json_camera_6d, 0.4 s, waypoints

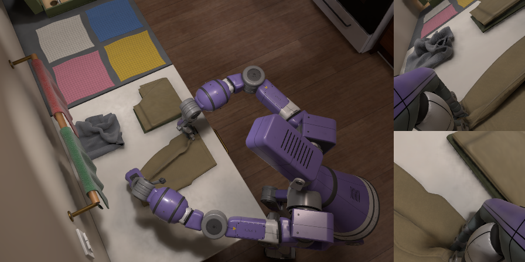R -25 28 1755, 38 71 60, -60 -30 74, 0, tips 15 38 125, 21 53 126, 6 54 126, -13 47 122. L -241 222 1663, 1 46 89, 57 73 -38, 0, tips 15 -40 124, 22 -53 126, 5 -52 125, -12 -47 122. Base. Camera 2415, 0 -44 -90
{"right": {"position": [-0.025, 0.028, 1.755], "rotation": [-0.701, 0.642, -0.311, -0.603, -0.300, 0.739], "gripper": 0.000, "thumb": [0.015, 0.038, 0.125], "index": [0.021, 0.053, 0.126], "middle": [0.006, 0.054, 0.126], "ring": [-0.013, 0.047, 0.122]}, "left": {"position": [-0.241, 0.222, 1.663], "rotation": [0.824, -0.509, 0.250, 0.566, 0.730, -0.383], "gripper": 0.000, "thumb": [0.015, -0.040, 0.124], "index": [0.022, -0.053, 0.126], "middle": [0.005, -0.052, 0.125], "ring": [-0.012, -0.047, 0.122]}, "base": [0.000, 0.000, 0.000]}

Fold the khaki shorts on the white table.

{"right": {"position": [-0.029, 0.023, 1.756], "rotation": [-0.701, 0.644, -0.307, -0.612, -0.321, 0.723], "gripper": 0.000, "thumb": [0.015, 0.034, 0.124], "index": [0.021, 0.065, 0.126], "middle": [0.004, 0.068, 0.126], "ring": [-0.015, 0.071, 0.124]}, "left": {"position": [-0.244, 0.218, 1.666], "rotation": [0.824, -0.511, 0.245, 0.566, 0.735, -0.373], "gripper": 0.000, "thumb": [0.015, -0.034, 0.123], "index": [0.022, -0.064, 0.126], "middle": [0.004, -0.070, 0.126], "ring": [-0.013, -0.068, 0.124]}, "base": [0.000, 0.000, 0.000]}
